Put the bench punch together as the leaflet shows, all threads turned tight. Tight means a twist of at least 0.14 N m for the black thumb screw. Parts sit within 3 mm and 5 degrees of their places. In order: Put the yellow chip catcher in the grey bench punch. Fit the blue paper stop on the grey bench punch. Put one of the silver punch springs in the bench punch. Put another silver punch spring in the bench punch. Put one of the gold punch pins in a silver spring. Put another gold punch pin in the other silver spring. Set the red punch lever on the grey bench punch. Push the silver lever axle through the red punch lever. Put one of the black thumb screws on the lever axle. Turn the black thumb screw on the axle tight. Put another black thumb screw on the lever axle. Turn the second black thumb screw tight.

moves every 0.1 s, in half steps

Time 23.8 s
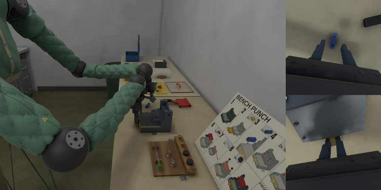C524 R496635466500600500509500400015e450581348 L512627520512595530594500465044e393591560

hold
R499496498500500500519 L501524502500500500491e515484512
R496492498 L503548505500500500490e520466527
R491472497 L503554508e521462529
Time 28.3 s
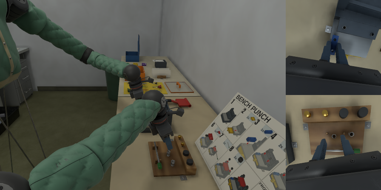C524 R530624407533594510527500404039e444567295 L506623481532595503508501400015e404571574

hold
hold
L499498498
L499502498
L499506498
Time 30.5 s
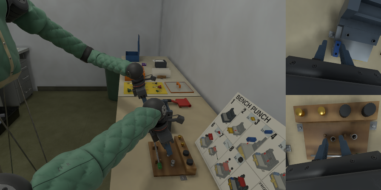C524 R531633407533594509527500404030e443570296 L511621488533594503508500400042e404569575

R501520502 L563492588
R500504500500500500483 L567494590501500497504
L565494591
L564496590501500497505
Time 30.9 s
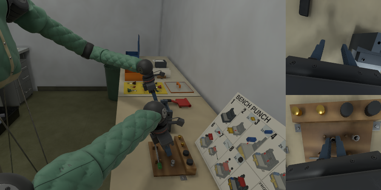C524 R532635407533594509527500404014e443571297 L525621507534594503508500400051e404563579

L564494587499500496500
L566494589501500494503
L561494585
L556496578
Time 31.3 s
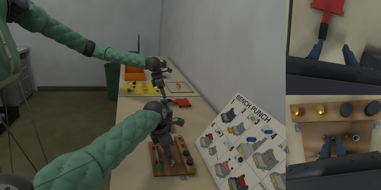C524 R532635407533594509527500404014e443571297 L539621525536593503508500400054e406560580

L545494561501500497500
L530494542
L515494523
L503494508502500499503
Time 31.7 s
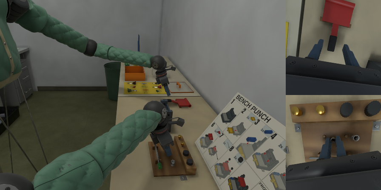C524 R532635407533594509527500404014e443571297 L545620533537593503508500400054e408559580

hold
hold
hold
hold
R497468502
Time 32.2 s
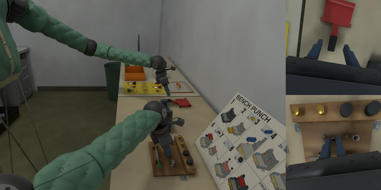C524 R532635407533594509527500404014e443571297 L545620533537593503508500400057e408559580

R494440513500496500500
R490428547500492500500
R482442581500488500500
R478450601500484500500
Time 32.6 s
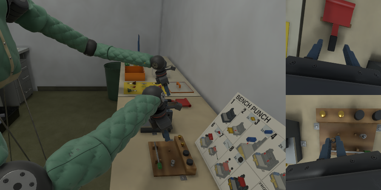C524 R529622419532594512533500406014e448568302 L545620533537593503508500400057e408559580

R478454605500484500500 L499498498
R478458608500484500500
R477460606500484500500
R476464609502484499500
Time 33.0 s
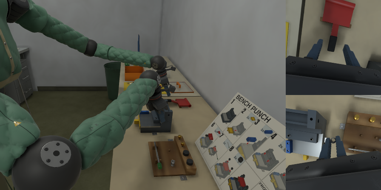C524 R526614442531594515544500410014e455566317 L545621533537593503508500400057e408559580

R476472609502486499500
R476482612500486500500
R477488611500484500500
R478496608500484500500
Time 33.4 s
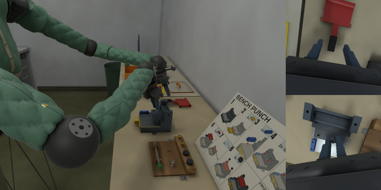C524 R521611466529594518554500416014e460565335 L545621533537593503508500400057e408559580

R480504593502488499500
R484518563502492499500
R491528530
R497522507500498500500 L498494497
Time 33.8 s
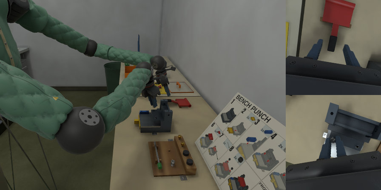C524 R519616478528594520558500419014e461566347 L545621533537593503508500400057e408559580

hold
hold
hold
hold
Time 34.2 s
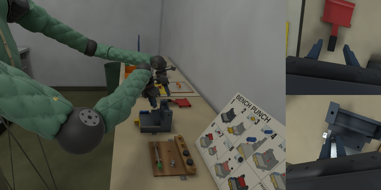C524 R519616478528594520559500419014e461567348 L545620533537593503508500400057e408559580

R496500498
R498504497
R498506497
R498506497
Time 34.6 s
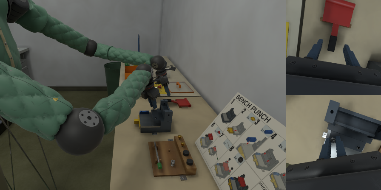C524 R519618478528594520559500419014e461567347 L545620533537593503508500400057e408559580

R496506498
R496506498
R497506499
R499506498
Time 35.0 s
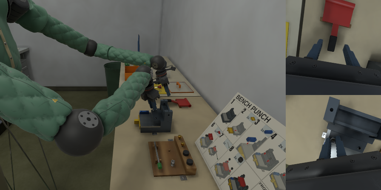C524 R519620478528594520558500419014e460568348 L545620533537593503508500400057e408559580

hold
hold
hold
R496498498500500500512
hold
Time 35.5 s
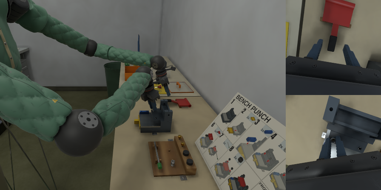C524 R519621478528594520559500419016e460568348 L545620533537593503508500400057e408559580

hold
R499496498
hold
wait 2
R497468492502500499507
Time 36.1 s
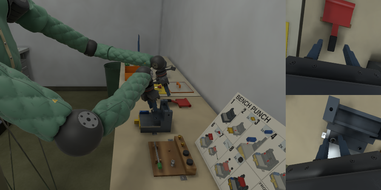C524 R519621478528594520558500419026e460568348 L545620533537593503508500400057e408559580

R501446480502502499514
R508452442500508500500
R511482407500514500500
R517496384500516500500
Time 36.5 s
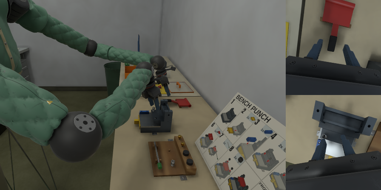C524 R520613467529594519554500416040e460566337 L545620533537593503508500400057e408559580

R516498379500516500500
R516500379500518500500
R515504387500516500500
R515506385500516500500
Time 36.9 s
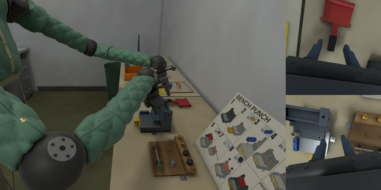C524 R524614443531594515544500410040e456566318 L545620533537593503508500400057e408559580

R516508382500516500500
R516508382500518500500
R515506385500518500500
R514506383498516501500
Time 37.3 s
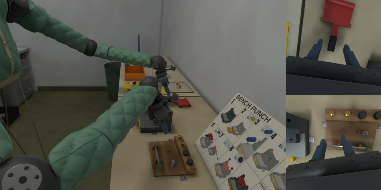C524 R527616418533594512532500405040e448566301 L545620533537593503508500400057e408559580

R516510382498516501500
R516512394500516500500
R517518405500514500500
R515526440500508500500e487498480
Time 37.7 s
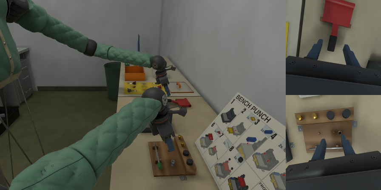C524 R531619396534594508521500402040e441565287 L545620533537593503508500400057e408559580

R514534474
R507522496
R502508499
hold
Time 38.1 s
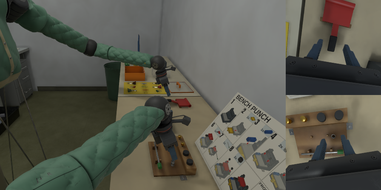C524 R533624392534594507520500402040e440565286 L545621533537593503508500400057e408559580

hold
R500524500500500500490
R504550502
R505556504
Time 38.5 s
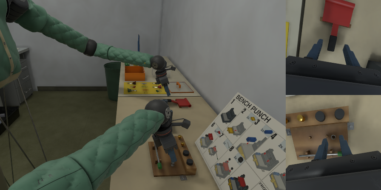C524 R533629393533594507520500402030e439567287 L545620533537593503508500400057e408559580

R506542501
R502520499
hold
hold
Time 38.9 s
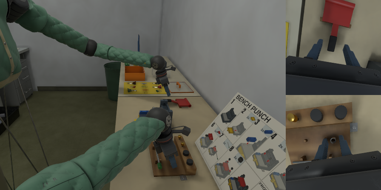C524 R534635393533594507520500402030e439570289 L545620533537593503508500400057e408559580

R496496498500500500482
R497498499
hold
hold
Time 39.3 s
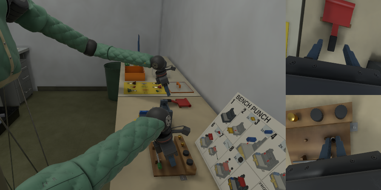C524 R534635393533594507520500402014e439570289 L545620533537593503508500400057e408559580

hold
hold
R498470501
R495444511
R489436541502494499500
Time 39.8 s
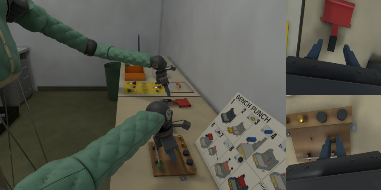C524 R534628395533594507520500402014e440568289 L545620533537593503508500400057e408559580

R481446573500488500500
R477454596500484500500
R476464602500484500500
R474470603500484500500
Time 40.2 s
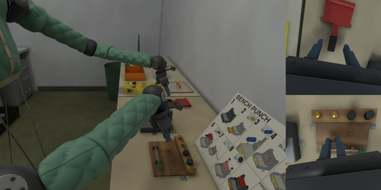C524 R529620415532594511531500405014e446567298 L545621533537593503508500400057e408559580

R476470602500484500500e541494573
R475470600500484500500
R473470601500484500500
R474470603500484500500
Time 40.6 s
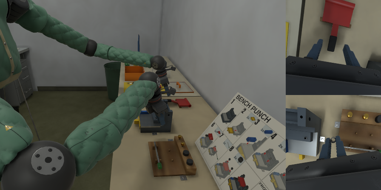C524 R525614437531594514542500409014e454566312 L545620533537593503508500400057e408559580

R473474601500484500500
R474482596500486500500
R479494581502488499500
R486514555502492499500
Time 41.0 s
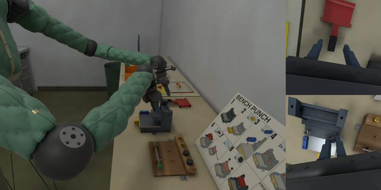C524 R521613456530594517551500414014e459566327 L545620533537593503508500400057e408559580

R493528522
R497522502
hold
hold
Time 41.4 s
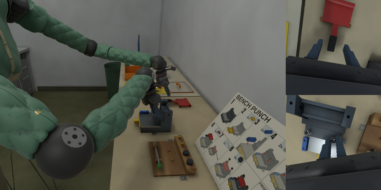C524 R521617458530594518551500414014e458567330 L545620533537593503508500400057e408559580

hold
hold
R497500499
R497504499
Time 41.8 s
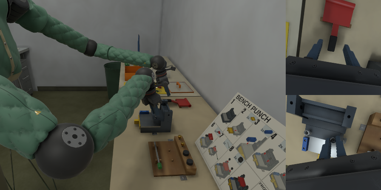C524 R520617458530594518551500414014e458568330 L545620533537593503508500400057e408559580

R497508499
R497508499
R496506498
R496506498
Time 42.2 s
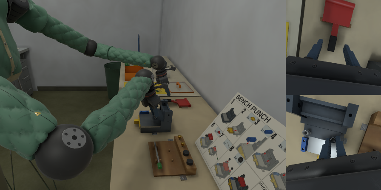C524 R520619458530594518551500414014e458568330 L545620533537593503508500400057e408559580

R499506498
R499506498
hold
hold
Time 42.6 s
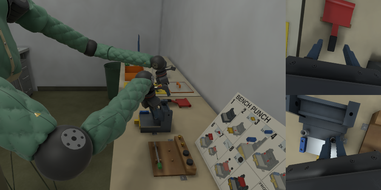C524 R520621458529594518551500414014e457569330 L545620533537593503508500400057e408559580

hold
R499496498500500500512
hold
hold
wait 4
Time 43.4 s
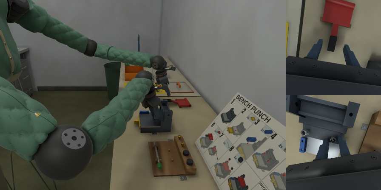C524 R520621458529594517551500414026e457569330 L545620533537593503508500400057e408559580

hold
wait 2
R499472496
R503444491499502503512
R518428473497504509500
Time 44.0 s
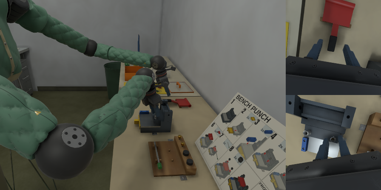C524 R521615457529594517551500414026e459567330 L545620533537593503508500400057e408559580

R534432454493508514513
R551456433490512518500
R559490425490512521500
R561520422490512521500
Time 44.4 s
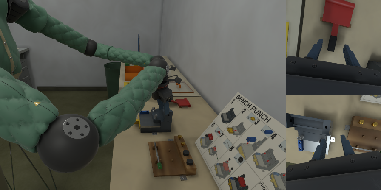C524 R531607445518598510544501410039e462560327 L545620533537593503508500400057e408559580

R559536425490512521500
R554544429490512518500
R546538439491510515500
R536532450493510512500
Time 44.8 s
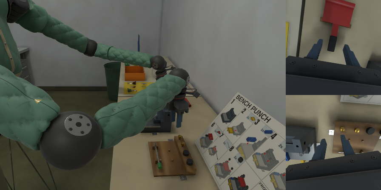C524 R542616431504600502537501407039e463558328 L545620533537593503508500400057e408559580

R526522466496506508500
R512510482498502504500
hold
hold
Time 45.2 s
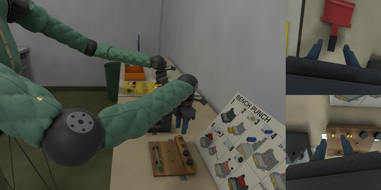C524 R546619426500600500534500406039e464557329 L545620533537593503508500400057e408559580

hold
R499518498500500500491
R499538498
R497542499
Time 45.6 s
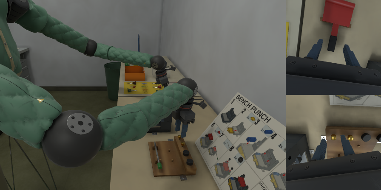C524 R546625426500600500534500406031e463559330 L545620533537593503508500400057e408559580

R499530498
R498516497
hold
hold
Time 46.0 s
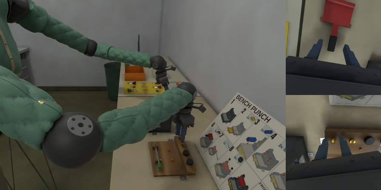C524 R546628426500600500534500406030e463560331 L545620533537593503508500400057e408559580

R497496499500500500469
hold
hold
hold
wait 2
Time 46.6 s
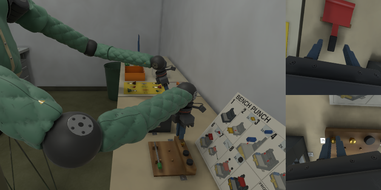C524 R546628426500600500534500406014e463560331 L545620533537593503508500400057e408559580

R498484497
R498472497
R499464498
R497460499
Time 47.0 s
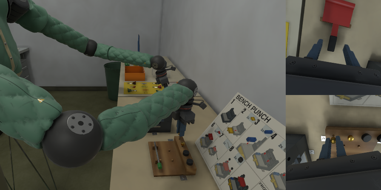C524 R546623426500600500534500406014e463559330 L545620533537593503508500400057e408559580

R494444506
R488430515500498500500
R476424540500492500500e515482533
R462424563500488500500
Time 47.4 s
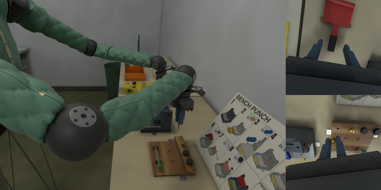C524 R543610432500600500538500407014e465555330 L545620533537593503508500400057e408559580

R455428577500488500500
R455432580500488500500
R449450586500486500500
R448466589500486500500
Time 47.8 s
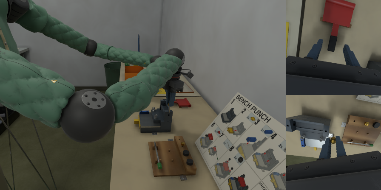C524 R533598450500600500546500411014e469551339 L545620533537593503508500400057e408559580

R445482594501486502500
R445496594501486502500
R448510589500486500500
R455518580500488500500e492514579
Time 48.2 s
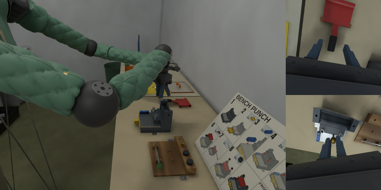C524 R523598470500600500555500416014e470551353 L545620533537593503508500400057e408559580

R463522560500490500500
R471520540502494499500
R484508520502496499500
hold
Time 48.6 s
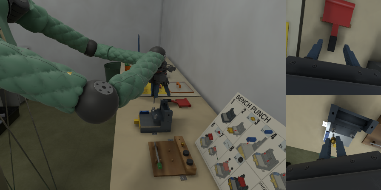C524 R519602478500600500559500419014e468553361 L545620533537593503508500400057e408559580

hold
hold
R499518498
R497538499
